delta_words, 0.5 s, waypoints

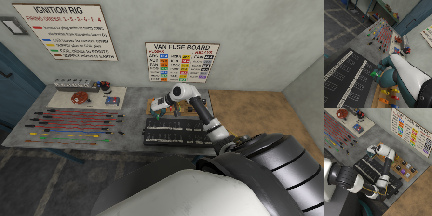R -23 621 379, -3 100 0, -100 -3 5, 4, tips 15 38 124, 23 57 125, 6 57 125, -10 41 58, -21 40 52. Base. Head -25 55. Camera 720, 0 82 57, 100 0 0

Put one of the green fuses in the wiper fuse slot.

R right 9 down 24 near 22 tipleft 1 close 4t502518493i498491496m499492496r499501499l500502498
